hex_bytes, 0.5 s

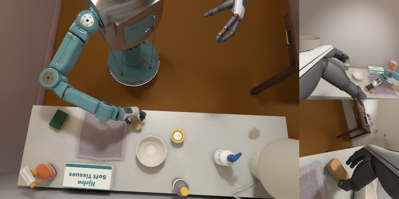R -75 1041 160, 15 93 -34, 91 0 42, 48, tips 15 15 124, 21 79 126, 4 78 125. L 227 633 436, -75 59 -32, -26 18 95, 96, tips 15 12 123, 21 -106 124, 4 -106 125. Camera 1893, 0 97 25, 100 0 0

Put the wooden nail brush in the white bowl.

85D7FD908800800800D227FF8B87FC8017617F5801783802800800800800800800000800800800800800800800800800
